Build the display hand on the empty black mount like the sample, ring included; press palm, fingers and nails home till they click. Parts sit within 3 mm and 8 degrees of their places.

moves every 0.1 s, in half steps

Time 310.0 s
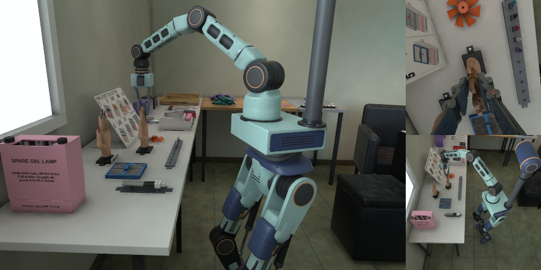C516 R424568594500600500600500499021e495468552

R500530500
R500530500
R500528500
R500522500
R500516500
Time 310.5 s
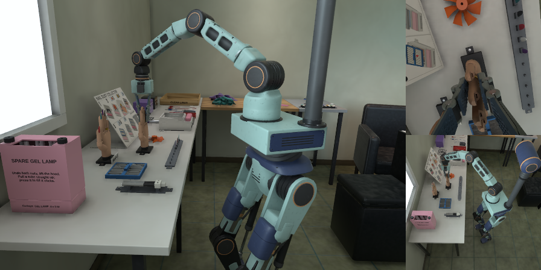C516 R424576594500600500600500499021e494471554

hold
hold
hold
R500500500500500500517
hold
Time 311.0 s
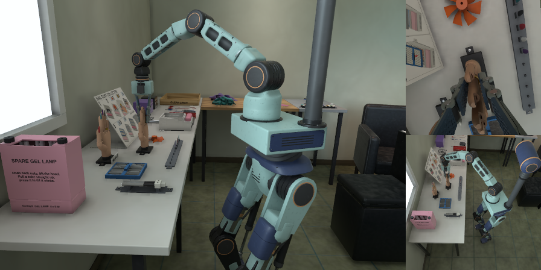C516 R424576594500600500600500499023e494471554

hold
hold
R500486500500500500481
R500460500
R500428500
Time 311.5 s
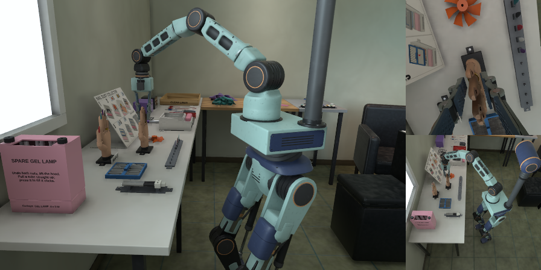C516 R424571594500600500600500499024e494470553

R500404500
R500392500
R500388502
R514402508
R534416516
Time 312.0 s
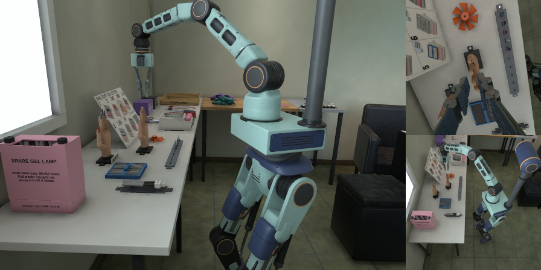C516 R426543595500600500600500499019e499461549

R553460523e542472506
R562526527
R562574529
R558594526
R553594523
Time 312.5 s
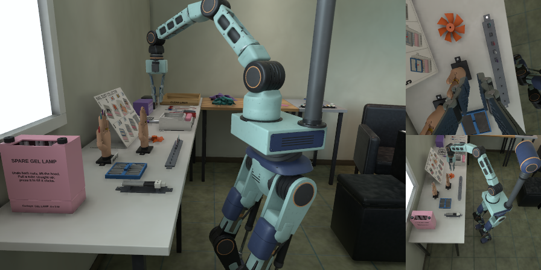C516 R442555602500600500600500499019e509457553

R553594523
R553596523
R551594521
R551596521
R549594521
